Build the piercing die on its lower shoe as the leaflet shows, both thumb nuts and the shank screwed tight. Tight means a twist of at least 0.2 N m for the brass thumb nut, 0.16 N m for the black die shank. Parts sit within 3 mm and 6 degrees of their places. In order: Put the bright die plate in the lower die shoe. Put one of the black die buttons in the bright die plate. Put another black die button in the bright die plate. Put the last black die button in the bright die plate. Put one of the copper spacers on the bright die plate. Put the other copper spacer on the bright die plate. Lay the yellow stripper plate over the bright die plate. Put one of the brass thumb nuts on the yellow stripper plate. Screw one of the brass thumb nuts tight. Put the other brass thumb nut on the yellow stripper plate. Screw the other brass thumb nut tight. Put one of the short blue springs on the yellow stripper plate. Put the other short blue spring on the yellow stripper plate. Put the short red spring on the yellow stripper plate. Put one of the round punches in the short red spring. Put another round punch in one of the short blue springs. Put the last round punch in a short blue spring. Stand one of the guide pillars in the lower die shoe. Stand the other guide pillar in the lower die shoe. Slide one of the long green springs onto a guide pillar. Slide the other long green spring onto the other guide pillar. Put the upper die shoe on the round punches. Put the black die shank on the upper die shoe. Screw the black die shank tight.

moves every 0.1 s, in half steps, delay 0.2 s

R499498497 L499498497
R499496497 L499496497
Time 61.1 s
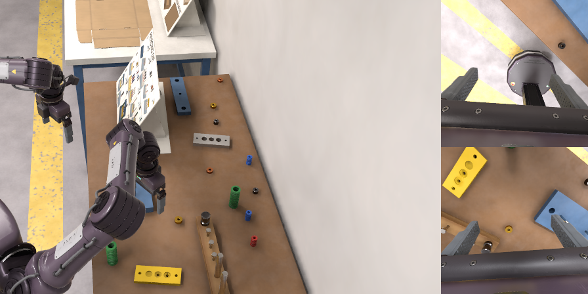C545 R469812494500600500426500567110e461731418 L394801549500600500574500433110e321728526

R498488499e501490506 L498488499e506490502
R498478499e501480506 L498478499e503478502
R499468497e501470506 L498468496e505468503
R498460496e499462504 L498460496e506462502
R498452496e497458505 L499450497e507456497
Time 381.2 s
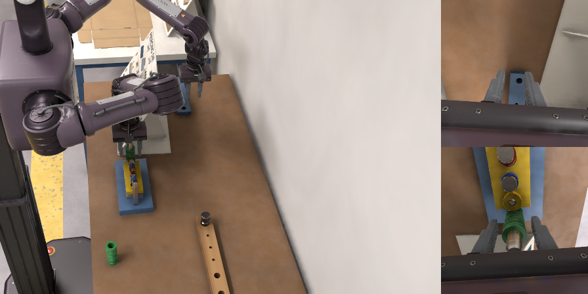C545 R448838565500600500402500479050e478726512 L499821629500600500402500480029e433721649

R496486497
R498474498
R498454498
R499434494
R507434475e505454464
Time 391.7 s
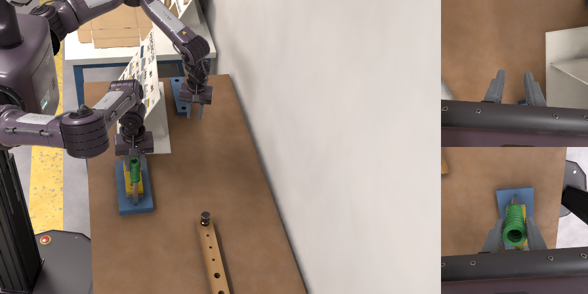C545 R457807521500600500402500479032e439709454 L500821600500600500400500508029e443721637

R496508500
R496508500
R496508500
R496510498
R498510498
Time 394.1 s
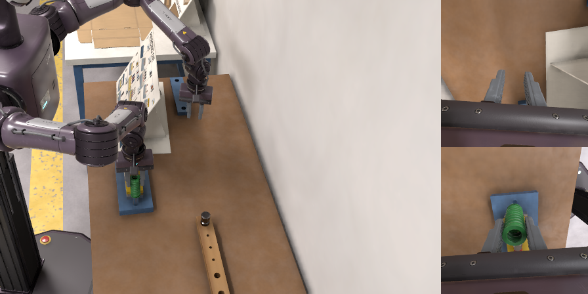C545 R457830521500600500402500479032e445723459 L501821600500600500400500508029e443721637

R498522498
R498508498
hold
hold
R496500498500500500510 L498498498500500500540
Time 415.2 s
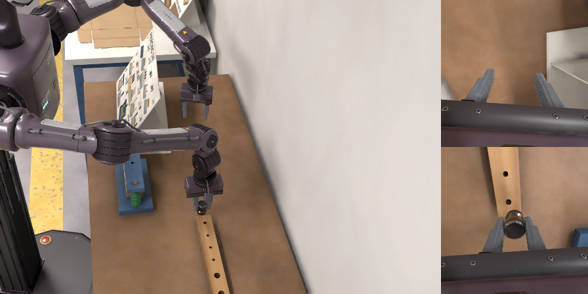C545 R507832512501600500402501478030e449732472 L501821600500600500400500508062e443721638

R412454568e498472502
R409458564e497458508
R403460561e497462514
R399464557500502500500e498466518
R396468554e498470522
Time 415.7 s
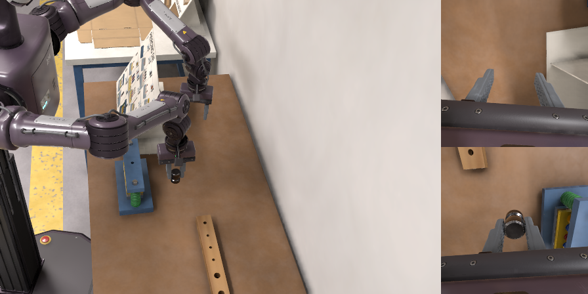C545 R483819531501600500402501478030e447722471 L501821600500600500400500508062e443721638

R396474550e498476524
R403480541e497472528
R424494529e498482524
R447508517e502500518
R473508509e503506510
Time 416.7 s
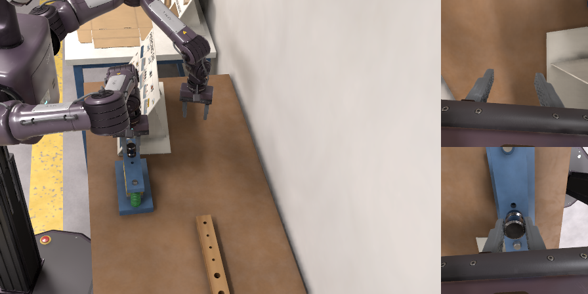C545 R451814546500600500402500479030e447715479 L501821600500600500400500508062e443721637

R498498498
R500500498
hold
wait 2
R497498494
R499500490
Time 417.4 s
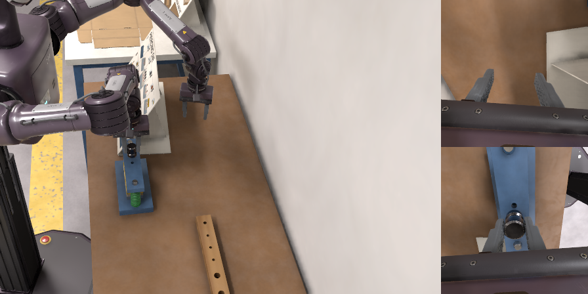C545 R452814546500600500402500479030e447715479 L501821600500600500400500508062e443721637

R499502488
R499504488
R499504488
R499502488502500500500
R499502490
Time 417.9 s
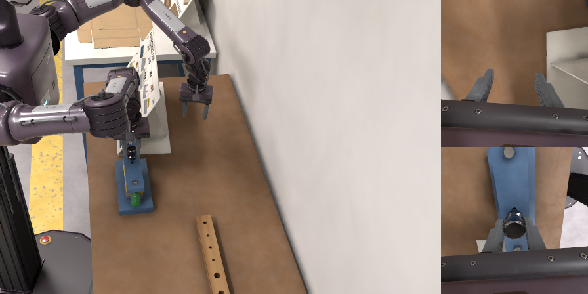C545 R452816544501600500402501479030e447715477 L501821600500600500400500508062e443721637

R497502494
R498502498
R498502500
R498502498
R498502498
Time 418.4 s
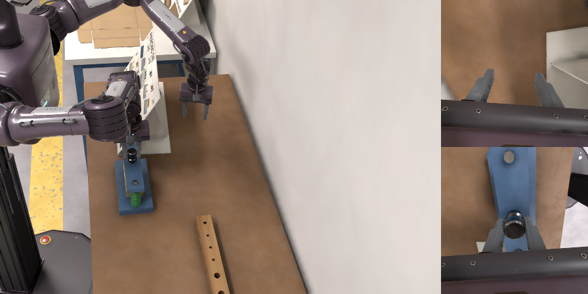C545 R452817543500600501402501479030e447716475 L501821600500600500400500508062e443721637

R496502498
R496506498
hold
hold
hold
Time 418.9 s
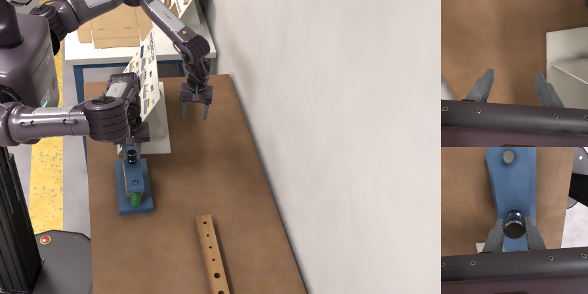C545 R452818543501600501402501479030e447717476 L501821600500600500400500508062e443721637

hold
R498500498500546500500
R498500498500590500500
R498500498500604500500e504520498
R498500498500606500500e501500506
R496500498500606500500
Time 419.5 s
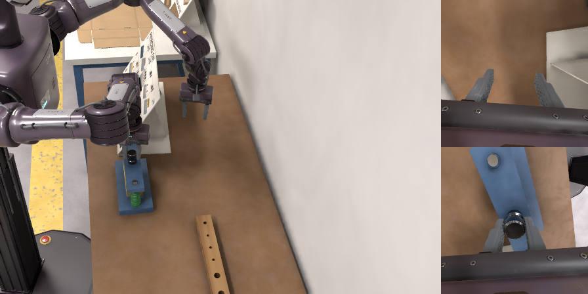C545 R452819543501600500401500513030e448721475 L501821600500600500400500508062e443721637

R496500498500598500500e502518500
R496500498500560500500
hold
hold
R496500500500500500500
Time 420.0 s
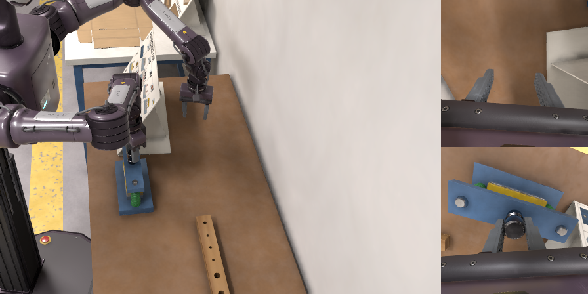C545 R452819543501600500446500584030e448723475 L501821600500600500400500508062e443721638

R498498498
hold
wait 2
R496498498500496500510
R496500500500484500509
R496500500500446500500
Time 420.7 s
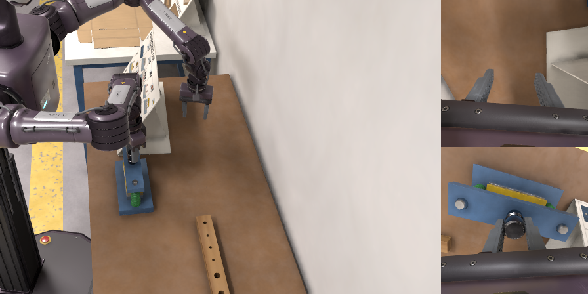C545 R452819543501600500446500584030e448723474 L501821600500600500400500508062e443721638

R496500500500406500500
R498500498500390498500e495468512
R498500498500388500500
R498498496500386500500
R498498496500386500500e493470511
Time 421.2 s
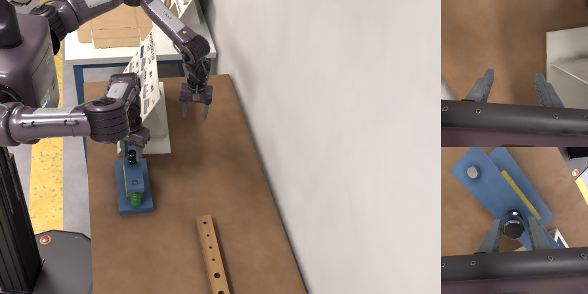C545 R452819543501600500404501528039e447718476 L501821600500600500400500508062e443721637

R498498498500388500500
R498498498500388500500e490466519
R496498498500386500500
R496498498502386500500
R498498498502386500500e488468521
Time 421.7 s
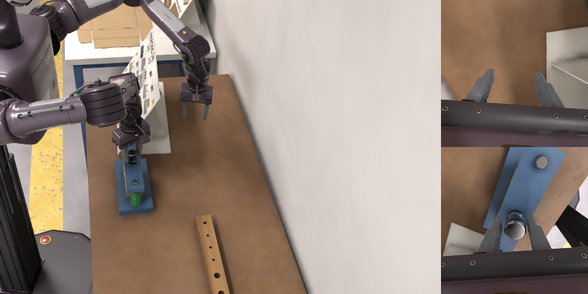C545 R452819543500600500431500427039e445709480 L501821600500600500400500508062e443721637

R498498496500386500500
R498500498500388498500
R496500498502388500500e484472526
R498498498500386500500
R498498498500386500500e488480521
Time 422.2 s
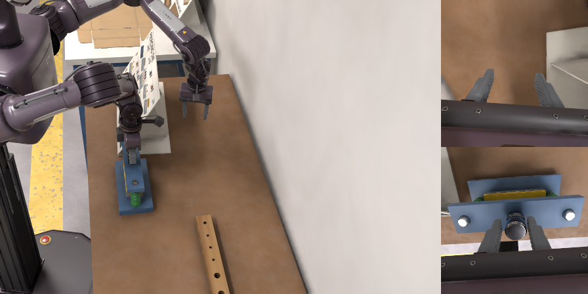C545 R452819543499600500533500406039e441700486 L501821600500600500400500508062e443721637

R498498498502388500500e495492511
R498498496500388500500e500500502
R498498496500386500500e504508498
R498500498500386500500e504508498
R498500498500388500500e500502504
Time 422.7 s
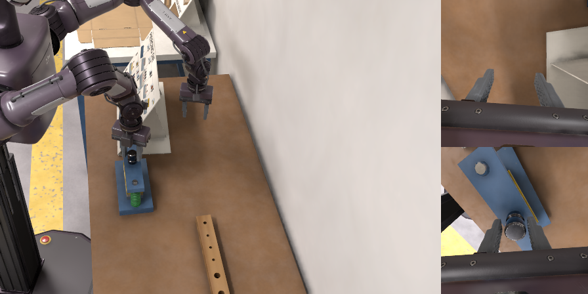C545 R452819543499600499599501486039e438695491 L501821600500600500400500508062e444721637

R498498498500388500500e500502504
R498498498500386500500e504504500
R498498498500394500500
R498500498500436500500e497496508
R498498498500478500500
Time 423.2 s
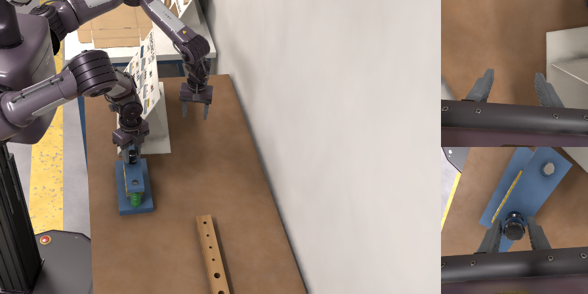C545 R452819543500600499551501586039e438695491 L501821600500600500400500508062e443721637

R498498498
hold
R498500498500502500462
R498500498500504500500
R496498498500514500500
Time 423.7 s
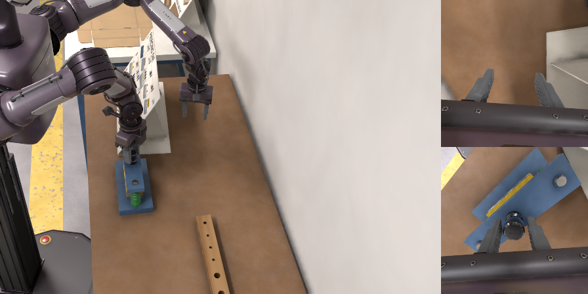C545 R452819543500600499542501591039e438695491 L501821600500600500400500508062e443721637

R496498498500554500500
R498498500502594500500
R498498500502610500500
R496498500500614500500
R496498500500614500500
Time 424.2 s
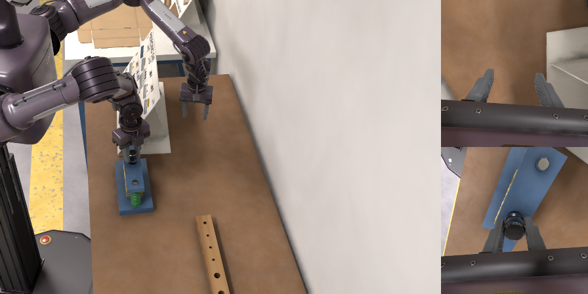C545 R452819543499600499587501549029e441700486 L501821600500600500400500508062e443721637

R496498500500612500500
R496498500500614500500e512532481
R496498500500614500500
R496498500500614500500
R496498500500614500500
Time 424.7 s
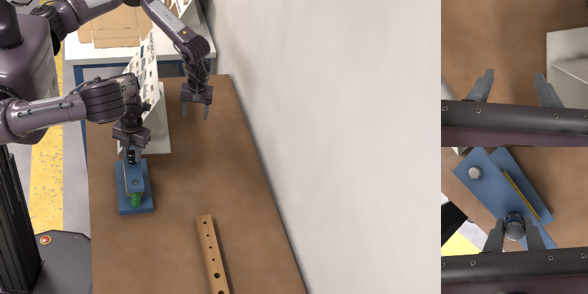C545 R452819543499600500584501445029e445710480 L501821600500600500400500508062e443721638

R496498500500612500500e509532485
R496498500500612500500
R496498500500614500500
R496498500500612500500
R496498500500612500500e502514498
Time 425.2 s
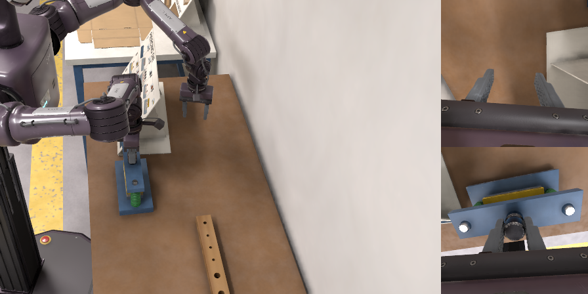C545 R452819543499600500501500400029e447717476 L501821600500600500400500508062e443721638

R496498500500614500500e500500502
R496498502500614500500e500500502
R496498502500612500500e500500504
R496498502500612500500e500498504
R496498500500614500500e500498504
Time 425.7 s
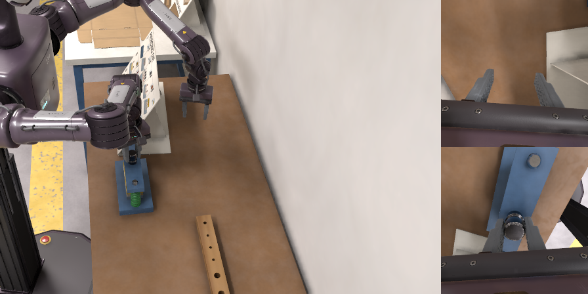C545 R452819543500600501412500453029e448721475 L501821600500600500400500508062e443721638

R496498500500614500500e500500504
R498498500500614500500e500500504
R498498500500612500500
R498498500500604500500e502514502
R498498500500566500500
